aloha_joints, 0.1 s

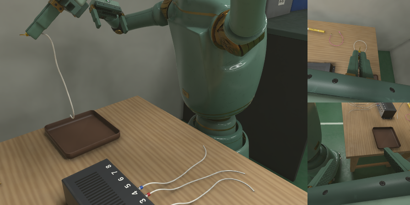R joints 74 49 -28 124 -97 103 -77, 420 -126 252, -7 77 -63, 90 33 29, 110. L joints -20 135 52 98 105 -74 -97, 658 305 345, 73 15 -67, 19 -98 -1, 5. Torso joints 187. Camera 612 890 464, -29 -84 -46, -94 33 0
[-0.355, 2.362, 0.913, 1.709, 1.834, -1.300, -1.701, 0.05, 1.296, 0.849, -0.489, 2.158, -1.690, 1.806, -1.349, 1.00, 0.187]

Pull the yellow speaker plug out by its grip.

[-0.354, 2.360, 0.912, 1.711, 1.833, -1.299, -1.701, 0.00, 1.297, 0.847, -0.489, 2.159, -1.691, 1.806, -1.347, 1.00, 0.187]
